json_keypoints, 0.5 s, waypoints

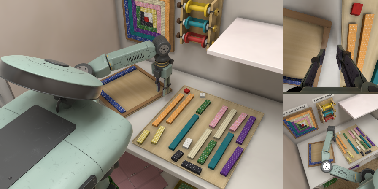R 742 57 67, 0 1 -100, -7 -100 -1, 34. Base. Camera -198 -526 939, 62 47 -63, 56 -82 -6
{"arm": {"points": [741.6, 56.4, 187.2, 743.5, 83.8, 67.4, 739.7, 30.2, 67.1]}, "base": [0.0, 0.0, 0.000]}

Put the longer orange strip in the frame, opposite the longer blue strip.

{"arm": {"points": [744.1, -14.1, 173.4, 744.6, 12.4, 53.3, 743.4, -41.4, 53.5]}, "base": [0.5, -0.2, 0.000]}
